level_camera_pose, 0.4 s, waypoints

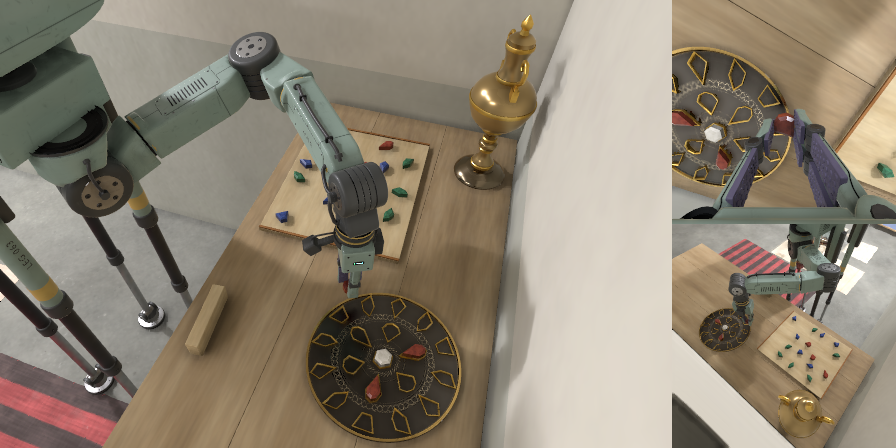R 32 715 468, -1 100 1, -14 -1 99, 24. Base. Camera 794, 0 76 65, 100 0 0
R508679367499600501486499599024 B500500500

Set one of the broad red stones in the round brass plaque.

R508681341500600500529500596000
